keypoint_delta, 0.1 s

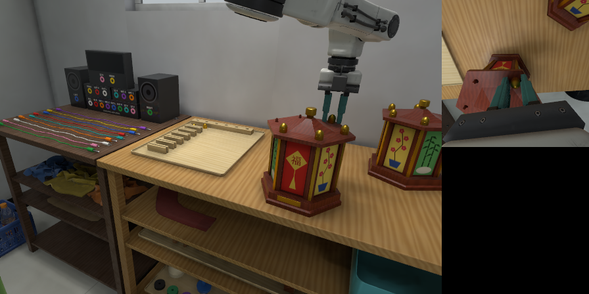R 303 205 708, 0 100 0, 93 0 -36, 25. Base. Camera 415, 1 39 92, 100 -3 0

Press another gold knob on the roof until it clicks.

R500495500 B500500500
